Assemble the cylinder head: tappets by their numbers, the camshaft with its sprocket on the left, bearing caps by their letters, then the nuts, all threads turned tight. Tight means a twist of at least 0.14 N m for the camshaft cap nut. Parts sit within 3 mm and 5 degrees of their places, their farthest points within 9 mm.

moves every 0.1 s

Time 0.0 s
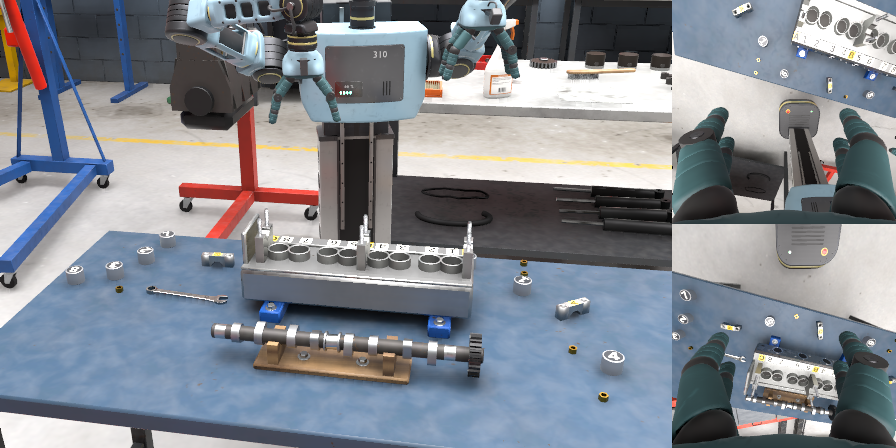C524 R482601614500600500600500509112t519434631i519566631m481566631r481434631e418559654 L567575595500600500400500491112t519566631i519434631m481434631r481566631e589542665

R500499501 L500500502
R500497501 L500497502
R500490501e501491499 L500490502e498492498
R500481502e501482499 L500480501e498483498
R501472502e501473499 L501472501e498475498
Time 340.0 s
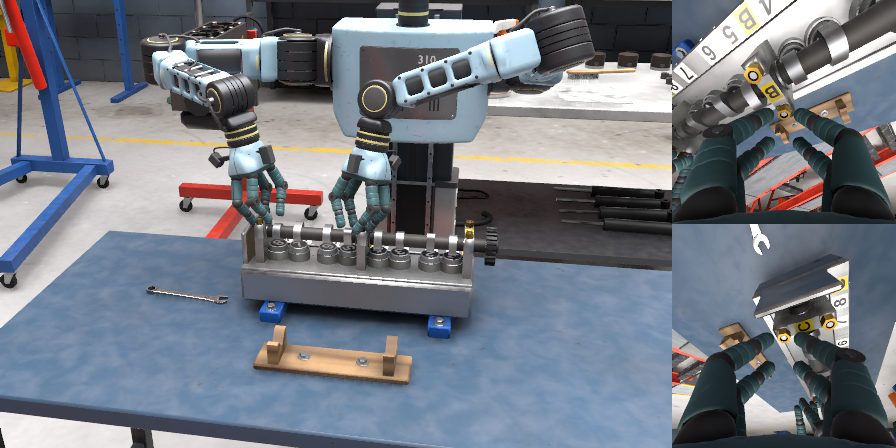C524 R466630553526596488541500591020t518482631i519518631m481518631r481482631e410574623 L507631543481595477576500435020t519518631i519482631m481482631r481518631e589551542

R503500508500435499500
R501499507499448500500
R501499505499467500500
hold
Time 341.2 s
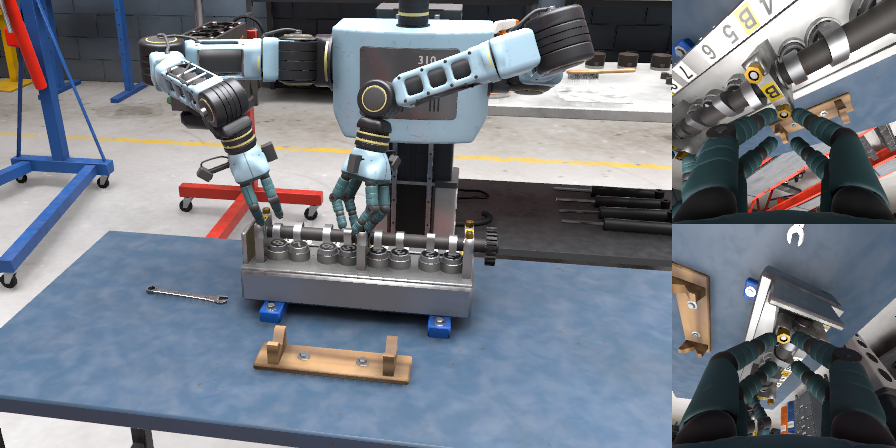C524 R467631555529595506479500598013t518486631i519515631m481515631r481485631e411573617 L507631543481595477576500435013t519515631i519485631m481486631r481515631e589551542

R502500497500530500500t500501500i500499500m500499500r500501500 Li500502499m500503499r500497499
R500500496500545501500t500504499i500494498m500495498r500505498 Lt500495498i500507497m500507497r500492497
R500500494500558501500t500507497i500490496m500490496r500510496 Lt500492497i500512495m500512495r500489495
R498499494500566500500t500508497i500487495m500488495r500512495 Lt500491497i500513495m500512495r500488495
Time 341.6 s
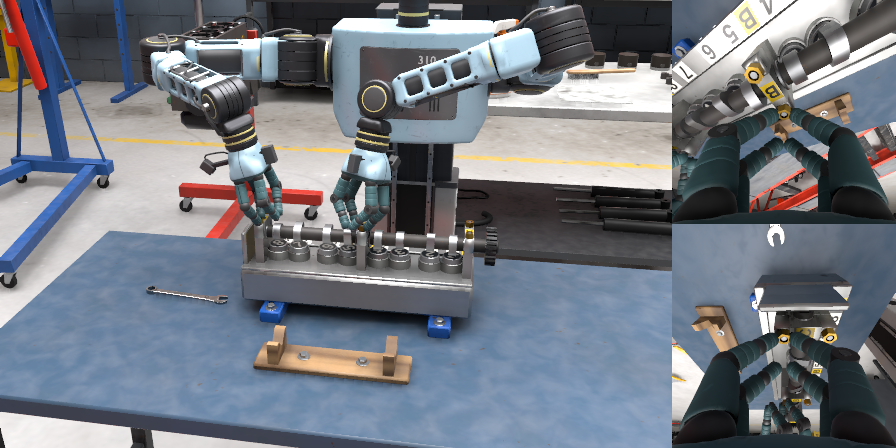C524 R467631553528596492527500596009t518487631i519513631m481508629r481492629e411574621 L507631542481595477576500435009t519512631i519487630m481493629r481507629e589551542

R498499494500570500500
R496499495499572500500t501508497i500487495m500494498 L501499501500503500500
R495499495499572500500i500488495 L501499502500508500500
R494499497499573500500e501497494 L500499503500519500500
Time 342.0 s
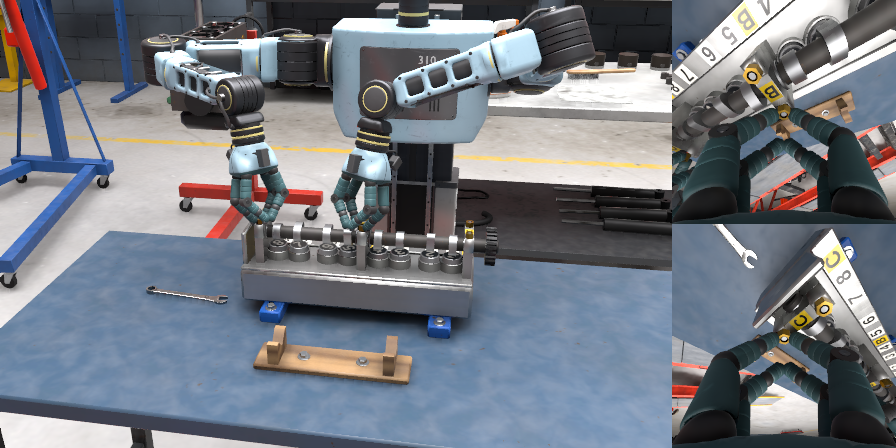C524 R465631551514596475587501550009t519488630i519513631m481506628r481494628e410575625 L507631543480595478573500432008t519512631i519487630m481494628r481506628e589551542

R493499498500573499500e502495486 L499499504500532500500
R493499500499573499500e503493478 L498499506500549500500
R493499502499572500500e504493471 L499499508500563500500
R493499503500572500500e506492466 L499499509500572501500
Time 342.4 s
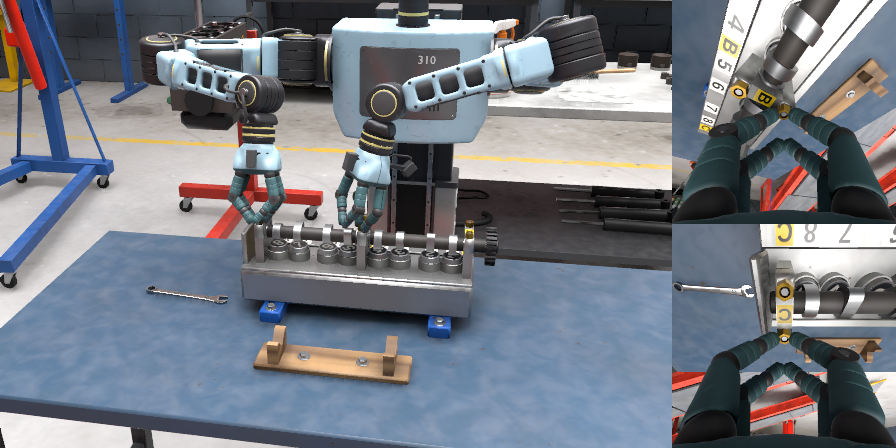C524 R462631550492596472597500474009t519488630i519513631m481506628r481494628e411573620 L506631544472596492529500404008t519512631i519487631m481494628r481506628e594555541

R494499504500573500500 L501500509500576501500
R495499506500573500500 L503499510500578501500
R496499507500573501500 L505499509500579501500
R497499508500573501500 L507500508500579501500
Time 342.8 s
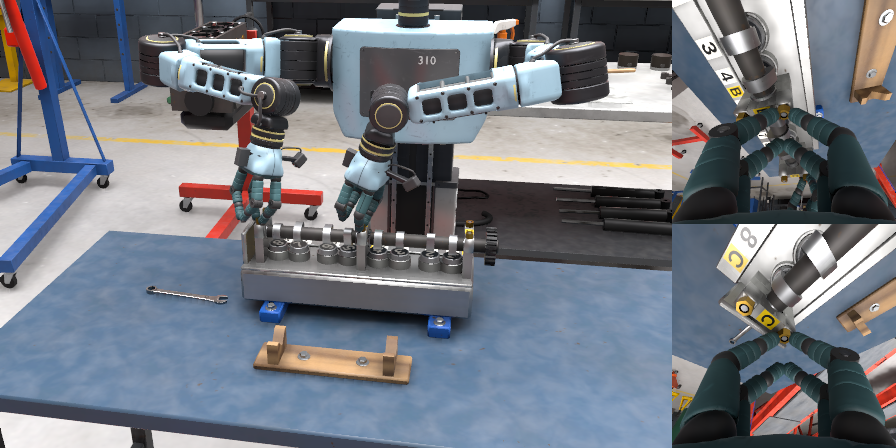C524 R459631552475596486550501413009t519488630i519513631m481506628r481494628e413571609 L507631548475596515448500414008t519512631i519487631m481494628r481506628e596564539

R498499509500572501500e510498472 L508500507500579501500
R500499509499572501500e509497477 L509500506500579501500
R502499509499572501500e508497482 L510499504500580500500
R504499509500573501500 L510499502500580500500
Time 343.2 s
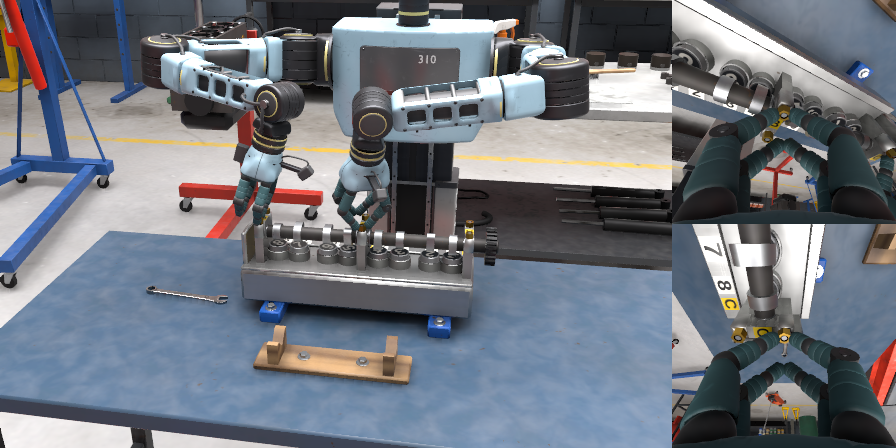C524 R459631555472596508474500403008t519488630i519513631m481506628r481494628e416570601 L510631550495596529401500483008t519512631i519488630m481494628r481506628e590570538

R505499508500573500500 L510499501500579500500
R506499507500573500500 L510499498500579500500
R507499506500570500500 L510499497500579500500
R507499505500561501500t499507497i501488495e498501505 L508499495500579500500e475495506
